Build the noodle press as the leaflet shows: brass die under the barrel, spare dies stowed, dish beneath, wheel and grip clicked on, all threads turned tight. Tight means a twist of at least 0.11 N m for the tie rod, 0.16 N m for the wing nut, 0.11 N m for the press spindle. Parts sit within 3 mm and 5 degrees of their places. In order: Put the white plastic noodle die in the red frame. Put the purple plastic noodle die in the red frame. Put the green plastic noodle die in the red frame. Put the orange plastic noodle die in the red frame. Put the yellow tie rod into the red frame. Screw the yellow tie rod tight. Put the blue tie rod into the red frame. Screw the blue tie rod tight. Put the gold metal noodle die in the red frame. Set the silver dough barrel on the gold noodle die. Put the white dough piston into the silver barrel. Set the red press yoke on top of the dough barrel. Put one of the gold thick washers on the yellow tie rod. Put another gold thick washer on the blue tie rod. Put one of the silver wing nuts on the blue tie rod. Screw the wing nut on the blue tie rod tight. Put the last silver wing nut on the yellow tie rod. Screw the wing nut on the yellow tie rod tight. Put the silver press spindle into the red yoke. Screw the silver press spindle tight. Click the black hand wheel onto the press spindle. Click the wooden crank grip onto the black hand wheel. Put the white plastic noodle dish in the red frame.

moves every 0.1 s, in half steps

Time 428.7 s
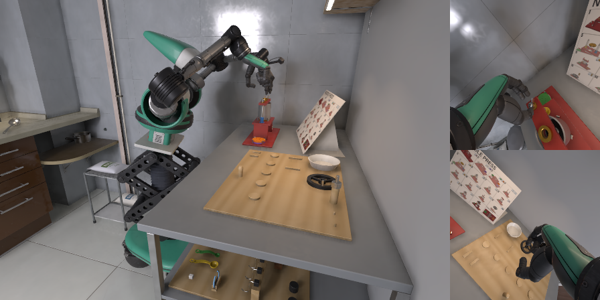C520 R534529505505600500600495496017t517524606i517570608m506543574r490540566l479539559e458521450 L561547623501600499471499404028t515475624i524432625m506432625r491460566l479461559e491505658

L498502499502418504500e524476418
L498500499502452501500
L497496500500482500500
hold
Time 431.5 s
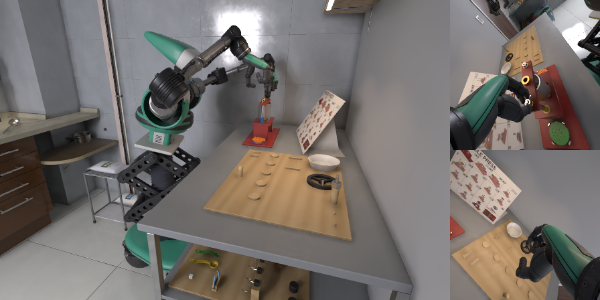C520 R535529506505600500600495496017t517524606i517570608m506543574r490540566l479539559e458521450 L561552624501600500506500600008t517465624i524441625m506444624r490458556l478458551e491528675

L497482497502474501500t499501500i500499500m500498500e484484510
L497474497502440501500t499501500i500498500m500497500
L496474499500412500500t499502500i500497500m500496500
L497484500500398500500t499507500i500493500m500492501r500500502l501501503
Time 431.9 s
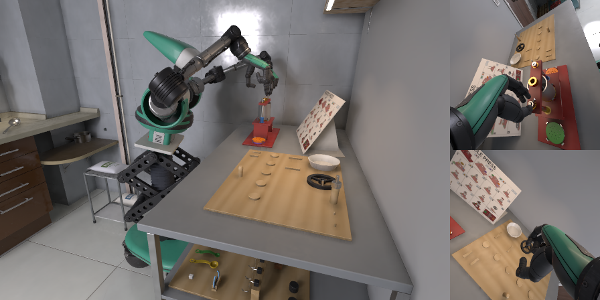C520 R534529505505600500600495496017t517524606i517570608m506543574r490540566l479539559e458521449 L561548623500600501470499595013t516467624i524438625m506440624r490459557l478459552e485526680

L500490500500390500500t499507500m500492501r500499505e443486533
L501496498500390500500r500501505
L498498499498390499500i500498500r500501504l500500502
L498498499500390497500m500499500r500501503
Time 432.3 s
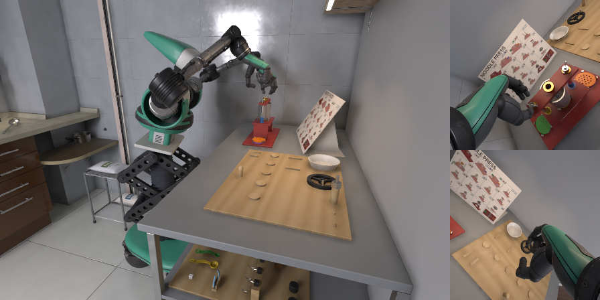C520 R534529506505600500600495496017t517524606i517570608m506543574r490540566l479539559e458521450 L561547623499600500412499547027t515474624i524433625m506433625r490460563l478460555e476523685

L500498500501390498500l500500502e504456477
L500498500502388501500r500500502
L500498500502388501500l500500502e540456450
L502500501503388500500
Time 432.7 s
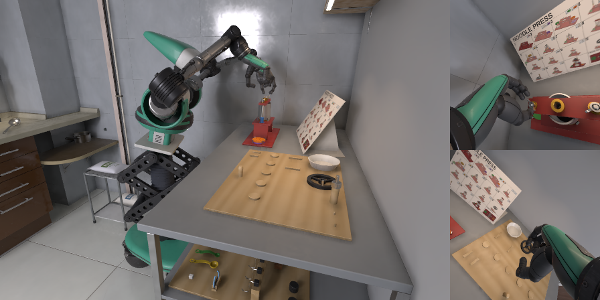C520 R534529506505600500600495496017t517524606i517570608m506543574r490540566l479539559e458521450 L560547623499600499404499471027t515474624i524432625m506432625r490460566l478460558e479514678

L502500501503388500500e551454423
L500500500502388501500l501501501e546448411
L498498499502388501500l501501501
L498498499503392503500e547474406
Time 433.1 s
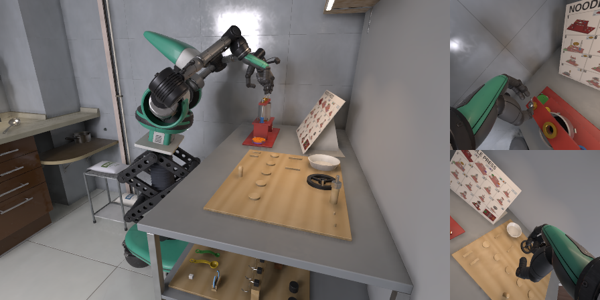C520 R534529506505600500600495496017t517524606i517570608m506543574r490540566l479539559e458521450 L561546623501600499454499411027t515474624i524432625m506432625r490460566l479461559e489506662

L498502499503402503500e539480413
L499500502503418503500e523476420
L499498502502450501500
Le501490477
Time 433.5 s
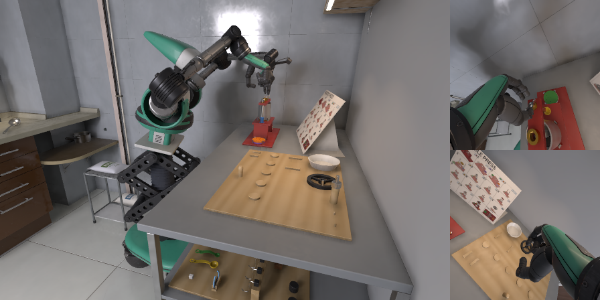C520 R535529505505600500600495496017t517524606i517570608m506543574r490540566l479539559e458521450 L561547623500600500508500400027t515474624i524432625m506432625r490460566l479461559e494502648

hold
hold
L498518499t500499500i500502500m500502500
L498536499499502502500t500496500i500504500m500504500
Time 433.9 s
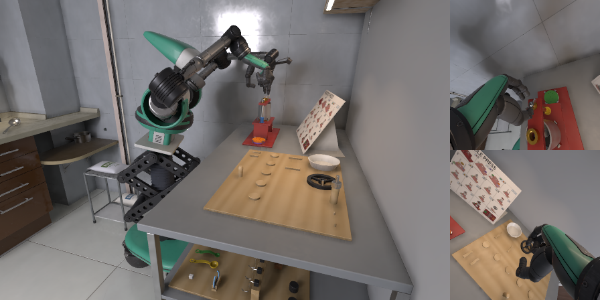C520 R534529506505600500600495496017t517524606i517570608m506543574r490540566l479539559e458521450 L561548623500600500509500400027t515474624i524432625m506433625r490460566l479461559e494501647

L498532499499512502500i500504500
L500516500500528500500i500505500m500504500
L497504500498556499500t500497500i500505500m500504500
L497500500498582499500i500505500m500504500e460494560
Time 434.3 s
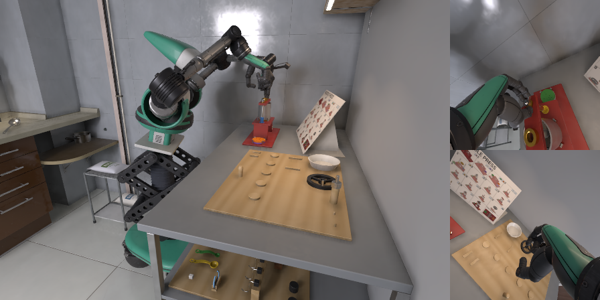C520 R535529505505600500600495496017t517524606i517570608m506543574r490540566l479539559e458521450 L561553623499600500489500401018t515470624i524438626m506438625r490460566l479461559e492503653

L498498499500598500500t500497501i500500499m500504501
L498498499500602500500t500497500i500500499m500504500e461534587
L500498497500604500500t500496500m500505500e470566598
L501500498498604499500t500495500i500501500m500501499
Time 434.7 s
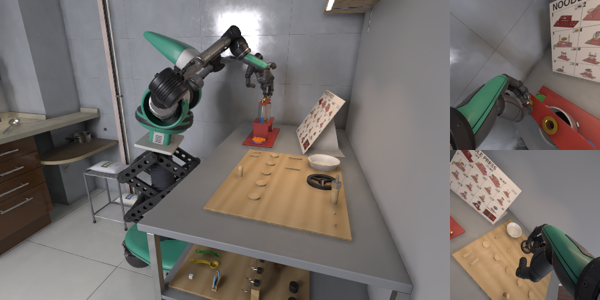C520 R534529506505600500600495496017t517524606i517570608m506543574r490540566l479539559e458521450 L560552624499600500426499432014t515467624i524435626m506441626r490460566l479461559e484509670

L501500498498604499500t500491497i499505498m500505497
L501500496498604499500t503472488i498515495m500512493r500499498l500500498
L501500496500604500500t506460477i497522491m499519489r500500497e464548549
L501498496498606499500t506466482i498519493m499516492l501500497
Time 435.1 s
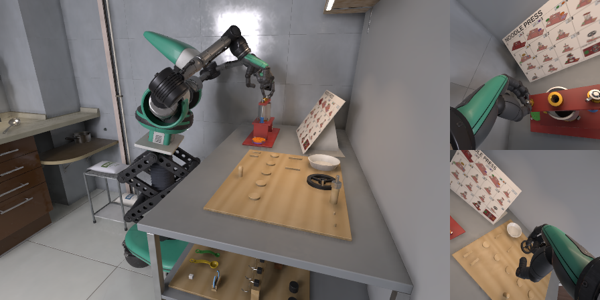C520 R534528506505600500600495496017t517524606i517570608m506543574r490540566l479539559e458521450 L560553624499600500400499500007t515464624i523438625m506446623r490460564l479461558e477521683

L501498493498606499500t506463479i497519492m499514492r500500497
L502498491498604499500t506461476i497523490m500506497r500500497l501499498
L501496490500602500500t506459474i497525489r500500497l500500498e518512494
L499496489499596502500t505459474r500500497l500500498
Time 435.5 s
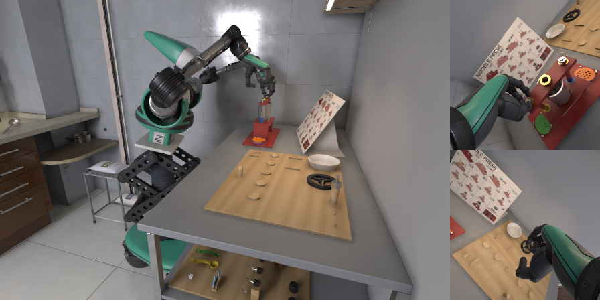C520 R535529506505600499600495496017t517524606i517570608m506543574r490540566l479539559e458521450 L561553625500600501425500566001t517462623i526438625m504455619r491460561l479460555e476527686

L496496486499564502500m501503499l500500498
Li499526488m501502499r499499497l500499498
L499496489499506502500t503460474m501500500l500499498
hold
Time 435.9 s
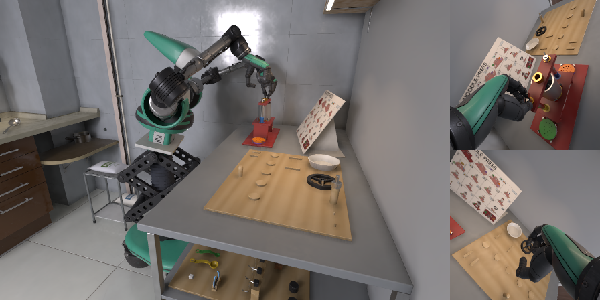C520 R535528506505600499600495496017t517524606i517570608m506543574r490540566l479539559e458521450 L561553625501600500445501584000t520461623i521437625m505456619r490459557l479460552e479528685

L496496486500508503500t500460475m500499501r500499499l500499499
L496496486500532503500
L496498486500552503500
L496496486500544503500t498461476i499525489m499507494r500498499
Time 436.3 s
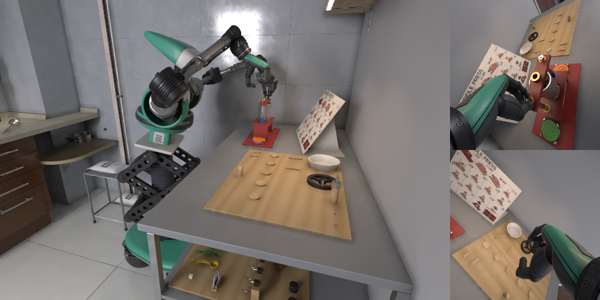C520 R535528506505600499600495496017t517524606i517570608m506543574r490540566l479539559e458521450 L561553625501600500461501592000t521461623i521437625m505455620r490459557l478459551e482528683

L493496486500522503500t497458475i498528488m499511493
hold
Lt496458474m500503499
Lt502458474i496526489m500500501
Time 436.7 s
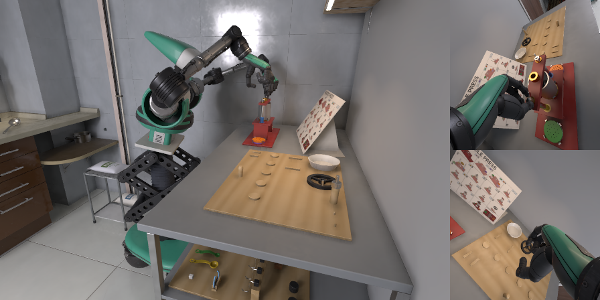C520 R535529506505600499600495496017t517524606i517570608m506543574r490540566l479539559e458521450 L562553625501600499468501595000t522461623i524437626m504466613r490457556l478459551e484528682

Lt499468483i496520492m501492505r500501502l500500501
Lt494493497i498506498m501478510r500501504l500501503
Lt493512501i500496500m502472510r500503507l500501505
Lt493514501i501495500m502474508r500502507l500501504
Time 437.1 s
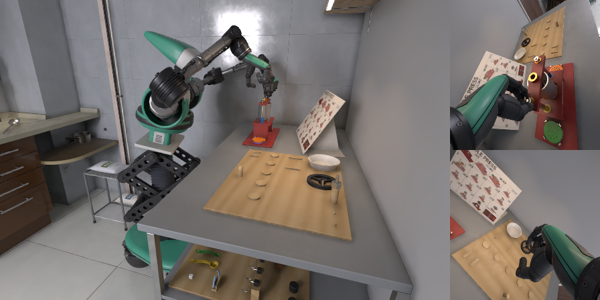C520 R535529506505600500600495496017t517524606i517570608m506543574r490540566l479539559e458521449 L561552624501600499469501595009t520466624i522437625m506446623r490459560l478460554e484528681

Lt493513500i502494500m500485503
Lt495508500i502496500l500500502
Lt499502500i500499500r500500502
Lt501498500i500501500l501500502
